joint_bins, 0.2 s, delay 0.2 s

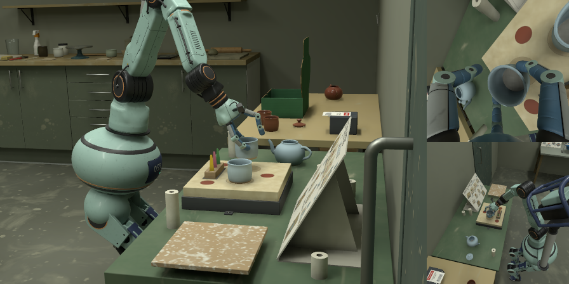R joints 39 16 121 79 35 62, 442 -221 922, 59 13 -79, -77 -18 -61, 71, tips 0 -39 146, 41 20 146, -40 20 146. Torso joints 214. Base. Camera 769 -2018 1362, -24 94 -24, 97 24 -3

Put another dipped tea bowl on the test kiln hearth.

128 131 128 134 126 122 100 128 128 128 128 128 128 128 128 128 128 128 128 128
